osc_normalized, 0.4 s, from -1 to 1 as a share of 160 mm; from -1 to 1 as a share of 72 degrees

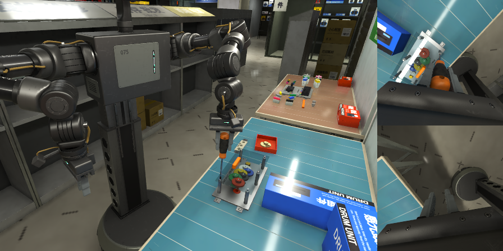R 390 -390 181, 0 0 -100, -100 0 0, 24. L 573 45 228, 2 -2 -100, -76 -65 0, 32. Base. Camera 979 -535 661, -64 63 -45, 70 72 2

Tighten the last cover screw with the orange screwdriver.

[0.000, 0.000, 0.000, 0.000, 0.000, 0.000, 0.56, 0.000, 0.005, 0.000, -0.004, -0.001, -0.637, 0.98, 0.000, 0.000, 0.000]
